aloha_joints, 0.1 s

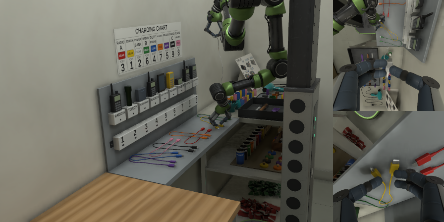R joints -34 -13 92 -29 -106 -15, 348 -153 16, 34 -13 -93, 56 83 9, 22, tips 0 -21 130, 12 18 131, -12 18 131. L joints -63 50 87 -35 -108 -142, 411 -301 497, 1 0 -100, 100 -9 1, 4, tips 0 10 127, 12 -11 131, -12 -11 131. Torso joints 816. Base. Camera -336 1610 646, 48 -83 -27, -87 -48 -6
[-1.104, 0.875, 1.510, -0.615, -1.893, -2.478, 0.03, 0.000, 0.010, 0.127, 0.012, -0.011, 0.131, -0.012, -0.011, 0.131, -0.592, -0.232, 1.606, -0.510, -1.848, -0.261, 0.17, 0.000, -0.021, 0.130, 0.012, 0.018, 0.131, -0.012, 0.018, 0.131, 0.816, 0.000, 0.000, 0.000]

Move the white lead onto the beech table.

[-1.100, 0.868, 1.526, -0.616, -1.898, -2.480, 0.00, 0.000, -0.002, 0.119, 0.012, -0.003, 0.127, -0.012, -0.002, 0.127, -0.587, -0.235, 1.592, -0.506, -1.824, -0.256, 0.23, 0.000, -0.028, 0.135, 0.012, 0.019, 0.131, -0.012, 0.019, 0.131, 0.816, 0.000, 0.000, 0.000]
